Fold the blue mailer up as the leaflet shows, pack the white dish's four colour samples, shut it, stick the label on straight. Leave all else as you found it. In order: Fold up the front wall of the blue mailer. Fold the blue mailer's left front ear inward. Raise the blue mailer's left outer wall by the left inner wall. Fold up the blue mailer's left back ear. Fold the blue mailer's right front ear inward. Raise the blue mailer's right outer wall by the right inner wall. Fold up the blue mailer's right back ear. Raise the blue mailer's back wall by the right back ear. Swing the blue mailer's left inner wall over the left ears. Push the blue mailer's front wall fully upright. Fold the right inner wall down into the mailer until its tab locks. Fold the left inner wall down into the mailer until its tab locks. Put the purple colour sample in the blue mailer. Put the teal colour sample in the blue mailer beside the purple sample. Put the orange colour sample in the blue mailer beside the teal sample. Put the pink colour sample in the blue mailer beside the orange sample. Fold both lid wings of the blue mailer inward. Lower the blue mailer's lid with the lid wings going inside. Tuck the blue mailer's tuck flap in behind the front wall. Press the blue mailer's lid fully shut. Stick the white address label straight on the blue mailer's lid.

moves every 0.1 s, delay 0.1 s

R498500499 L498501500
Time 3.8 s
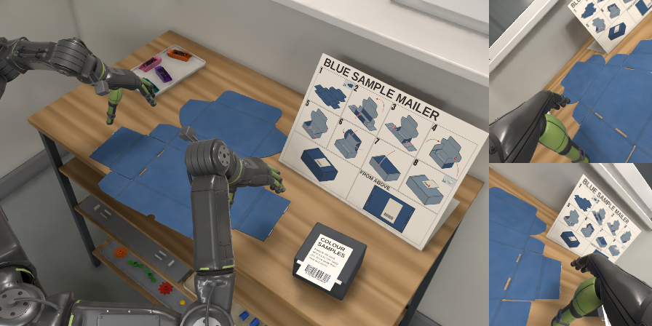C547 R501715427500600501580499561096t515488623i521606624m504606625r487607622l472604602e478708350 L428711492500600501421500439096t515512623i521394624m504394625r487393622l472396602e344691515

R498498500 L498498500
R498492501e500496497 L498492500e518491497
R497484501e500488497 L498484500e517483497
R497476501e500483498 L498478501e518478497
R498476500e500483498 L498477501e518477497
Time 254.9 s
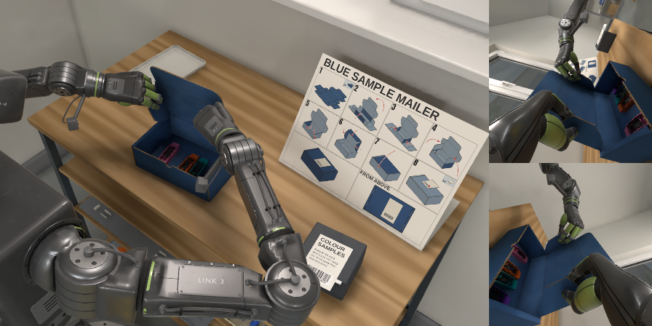C547 R482707471512568572428456554000t515532623i522545623m506545623r490543556l478542551e511688353 L443709494560567544421543543000t514468623i522456623m506454623r490458556l478458551e319701490

R483515489514494494500 L490517489513508489500
R486516490514495493500 L491517491513508490500
R487518491513496493500 L492516493513509491500
R488519491511496493500 L493515494513510491500
R490514495506497495500 L493514495513511491500
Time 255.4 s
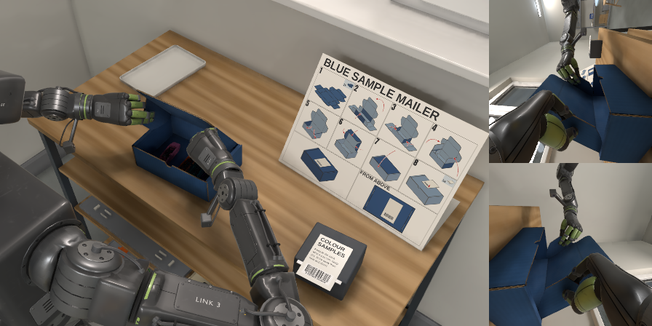C547 R479714465515545588418456536000t514533622i522545623m506546623r490543556l478542551e508698342 L439716490575544549435541564000t513468623i522456623m506454623r490458556l478458551e309704485

L493512495512511492500
Rt507537481i494481489 L495508495507507495500
L498505495502504497500
hold
Lt510461480i493518489m498518486r500499500
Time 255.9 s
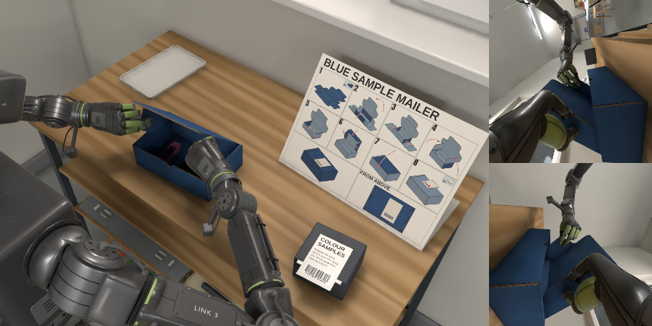C547 R479716463515541590416458533000t514533622i523545624m506546623r490543556l478542551e505705339 L437718490583530547445535576000t513468623i522456623m506453624r490458556l478458551e307699485

Rt505530488i495485492m498487492
Rt502511497i498495497m499495497
Rt500499500i500501500m500501500
Rt500497500i500503500m500503500
Rt500496500i501505500m501505500
Rt501485500i501522501m501523501r500498504l500498504 L499502497
Rt501476500i501528501m500523501
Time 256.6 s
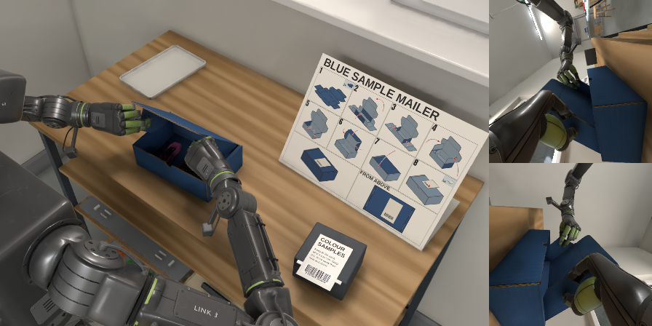C547 R478717463514542590416457533005t514529623i523549624m506549623r490543556l478542551e505706339 L437718489583530546445535576000t513468623i523457623m506453624r490457556l478458551e307699485

Rt502477500i500523501m500523501r500498507l500498508
Rt501484499i500512500r500500504l501499507
R494500502499500499500t500502501r500500502l501500507
Rt500511501r500500503l501501505
Rt500512501l500502504
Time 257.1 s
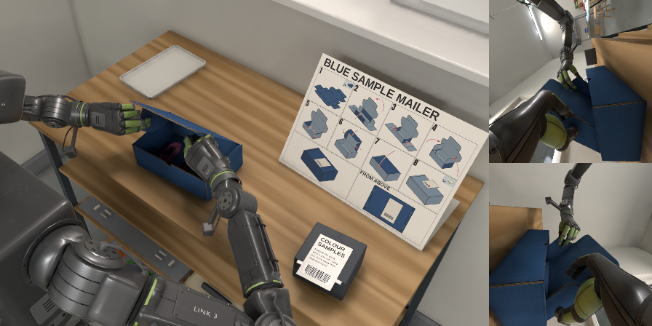C547 R478716463514541590416457533059t515503623i524578625m506577625r490541562l479538559e505706339 L437718490584530546445536576000t513468623i523457623m506453623r490457556l478458551e307698485

Rr500500504l500502504
Rr500499504
R494501503l501501502 Lt511461480i493518489m498519486
Rr500499504
Rr499499503
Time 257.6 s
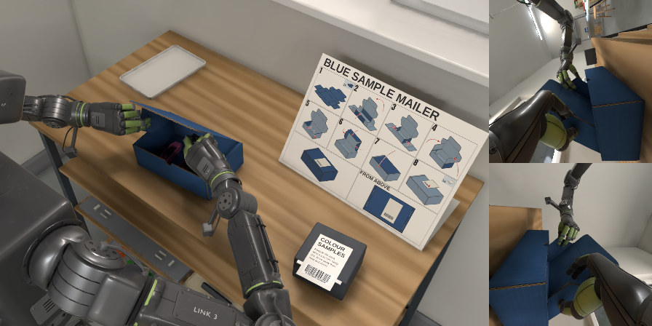C547 R478716463514541590416457532048t515515624i524578625m506578625r490540566l479539563e505707339 L437718490583530546445535576000t514468623i522456623m506454623r490457556l478458551e307698485

R495501502l500501500
R496501502
Rl500501499
R496500502
Rr500501501l500501499
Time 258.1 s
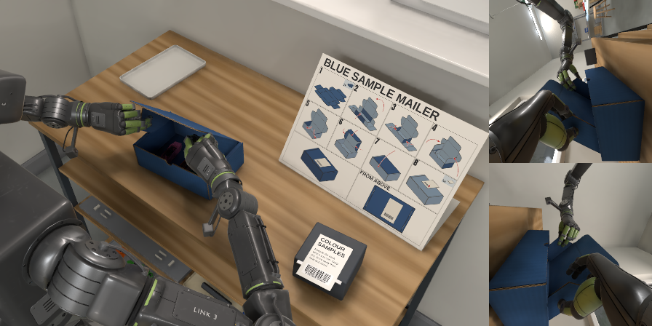C547 R479716463514541590416457532048t515515624i524578625m506578625r489539567l479540562e505707339 L437719490584530546445535576000t514468623i522456623m506454623r490457556l478458551e307698486

R496500502l500501498
Rr501501500
Rl501500499
Rl501499499
R493500498
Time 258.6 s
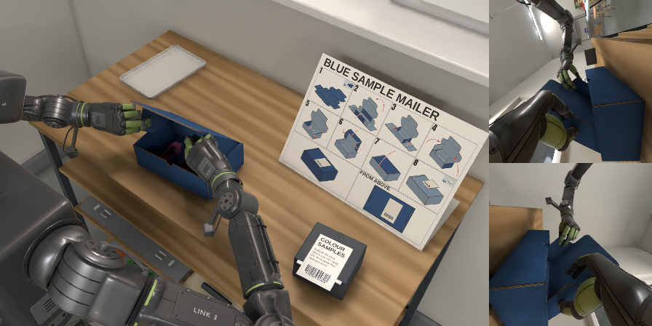C547 R479716463514541590416457532048t515515624i524578625m506578625r490540566l479540560e505707339 L437718490584530546445535576000t514468623i522456623m506453623r490457556l478458551e307698486

R487501488e497503490
R481502478l500499500e496500480
R479502473e493502476 Lt511461480i493519489m498520484
R485501474r499500499e490506474
R504498477498501500500e487509474
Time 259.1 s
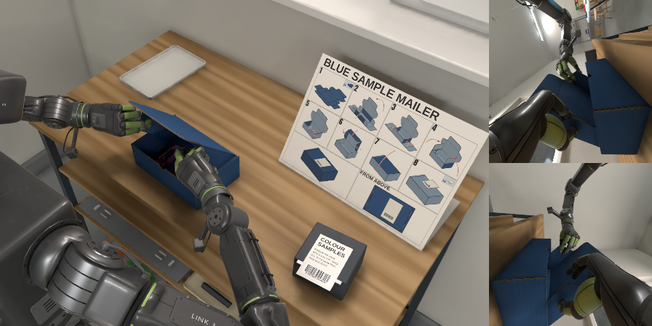C547 R473718451514541590416457533048t515515624i524578625m506578625r490540567l479539559e503702328 L438718489584529545447536577000t513467623i522458623m506453624r490457556l478458551e307698486

R521493481495501501500r500500499e490502476
R526488485491501502500
R525485489487502503500m500498500
R527481491485503504500i499495500m499492499 Lt511464481i492520487m497523482
R528478492485503504500i498489500m499485498 Lt506464480i493520489m498521487
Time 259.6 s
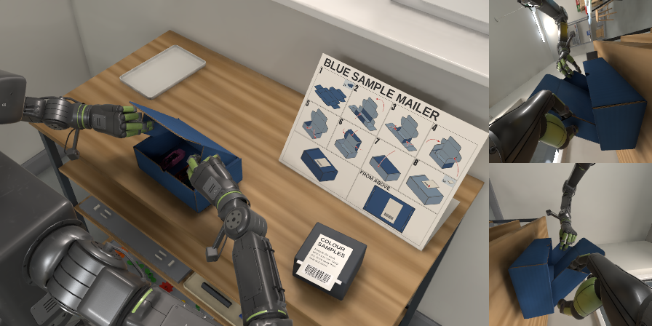C547 R484714443513555583418459540061t515515624i526590625m508592627r490540566l479539559e502695320 L439718487585529543448537577000t515463622i524453625m506449625r490457556l478458551e308698486

R528475492485503504500i497483500m498479497
R527475493487503503500i496477500m497472496 Lt504472483m497526484
R497500502500500500500t500489500i495482501m496477497 L498500499500500500500i490530485m496528482
R493506502504500499500i495479501m496473496 L497502499t504478486
Ri496485500m498479495
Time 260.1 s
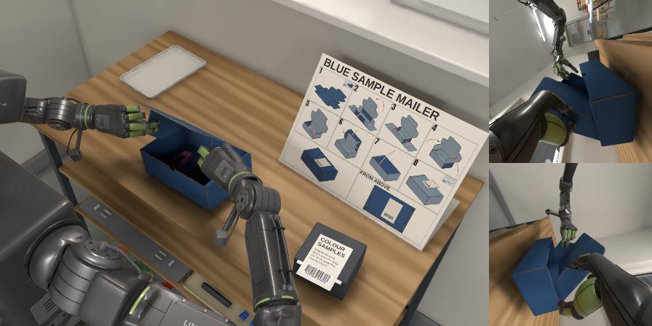C547 R487710441513568573420464548066t515507624i524587626m506590626r490540566l479539559e504689321 L441717484585529543448538577000t515455619i525446627m508444628r490457556l478458551e310702486

R502496500t500497500 Li490528486
Rm499483496
Ri498491499
R501500502
R499501503i499493500
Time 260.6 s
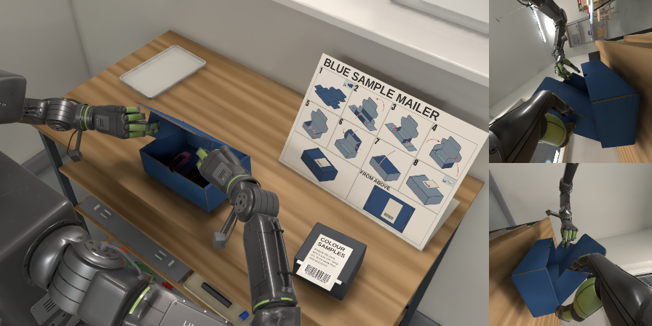C547 R487709441512568573420464547068t515504624i523586625m506589625r490540566l479539559e504690321 L441716484585529543448538577000t515455619i526446627m508444628r490457556l478458551e310702486

R497502504
R496503504i499495500
R495503504i499497500
R494503505i500499500m500488498
R496502504i500501500
